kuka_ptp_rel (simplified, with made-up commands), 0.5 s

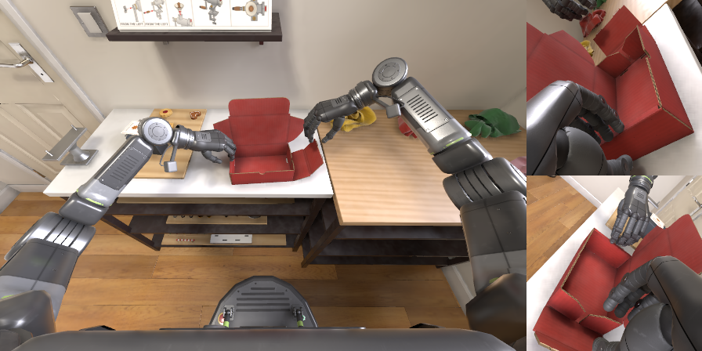R joints 73 39 -54 73 110 -84 -63, 534 -169 152, 0 19 -98, -3 98 19, 30, tips 15 20 124, 21 64 126, 4 65 126, -13 66 122, -28 69 109. L joints 47 40 -39 96 85 -63 -48, 520 128 73, 22 -20 -95, -21 95 -25, 24, tips 15 -27 124, 21 -68 126, 4 -65 125, -13 -67 122, -28 -69 109. Torso joints 257. Base. Camera 103 -1 538, 60 0 -80, -1 -100 0

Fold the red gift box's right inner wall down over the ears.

R: PTP_REL {A1 -2.69, A2 2.01, A3 2.71, A4 -5.11, A5 2.99, A6 -2.54, A7 -7.19}
R: GRIP(16.5)
R: SET_thumb({thumb_x 0.1, thumb_y 6.2, thumb_z -0.5})
R: SET_index({index_x 0.0, index_y -3.1, index_z -0.6})
R: SET_middle({middle_x 0.0, middle_y -3.0, middle_z -0.4})
R: SET_ring({ring_x 0.0, ring_y -2.6, ring_z 0.1})
R: SET_little({little_x -0.1, little_y -2.7, little_z 0.1})
L: GRIP(25.2)
L: SET_index({index_x -0.2, index_y 1.1, index_z -0.9})
L: SET_middle({middle_x -0.4, middle_y -1.4, middle_z 0.1})
